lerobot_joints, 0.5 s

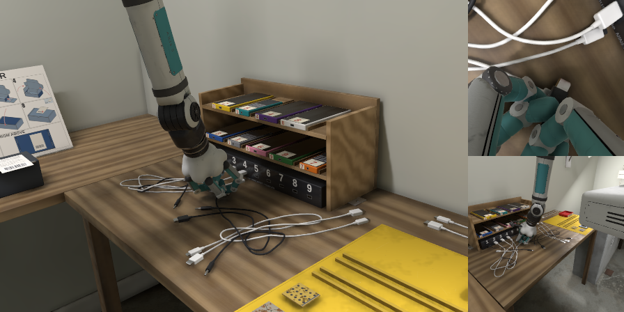R joints -8 60 108 -31 -16 120, 603 116 5, 40 20 -89, 21 -97 -12, 14, tips 0 -10 131, -20 7 91, 11 17 131, 14 2 116, 10 -10 115. Torso joints 808. Base. Camera 159 -779 459, 45 82 -34, 86 -50 -7
{"j1.pos": -8.3, "j2.pos": 59.5, "j3.pos": 108.5, "j4.pos": -31.4, "j5.pos": -15.7, "j6.pos": 119.9, "grip.pos": 9, "thumb_x.pos": 0.0, "thumb_y.pos": -9.9, "thumb_z.pos": 131.2, "index_x.pos": -20.5, "index_y.pos": 7.2, "index_z.pos": 90.5, "middle_x.pos": 11.5, "middle_y.pos": 17.2, "middle_z.pos": 131.1, "ring_x.pos": 13.9, "ring_y.pos": 1.6, "ring_z.pos": 116.1, "little_x.pos": 10.3, "little_y.pos": -10.1, "little_z.pos": 115.1, "t1.pos": 808.3, "forward.pos": 0.0, "left.pos": 0.0, "turn_left.pos": 0.0}

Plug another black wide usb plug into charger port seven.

{"j1.pos": -8.3, "j2.pos": 59.6, "j3.pos": 108.5, "j4.pos": -31.4, "j5.pos": -15.8, "j6.pos": 119.9, "grip.pos": 6, "thumb_x.pos": 0.0, "thumb_y.pos": -7.9, "thumb_z.pos": 128.9, "index_x.pos": -19.9, "index_y.pos": 6.8, "index_z.pos": 92.6, "middle_x.pos": 11.3, "middle_y.pos": 17.1, "middle_z.pos": 130.8, "ring_x.pos": 13.4, "ring_y.pos": -1.2, "ring_z.pos": 114.7, "little_x.pos": 11.2, "little_y.pos": -8.2, "little_z.pos": 114.0, "t1.pos": 808.3, "forward.pos": 0.0, "left.pos": 0.0, "turn_left.pos": 0.0}
